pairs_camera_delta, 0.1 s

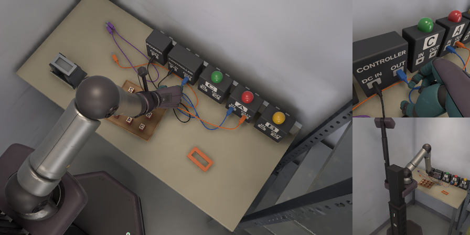R -18 -108 1478, 0 -26 97, 100 -2 -1, 14, tips 15 26 124, 15 68 125, 6 44 74, -10 40 66, -21 39 59. Camera 1461, 0 -29 -96

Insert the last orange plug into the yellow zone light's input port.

position x=-63 y=-34 z=+18 rotation rx=+0.7 ry=-2.8 rz=-7.5 grip=+1 thumb thumb_x=+0 thumb_y=+0 thumb_z=+0 index index_x=+0 index_y=+0 index_z=+0 middle middle_x=+0 middle_y=+0 middle_z=+0 ring ring_x=+0 ring_y=+0 ring_z=+0 little little_x=+0 little_y=+0 little_z=+0
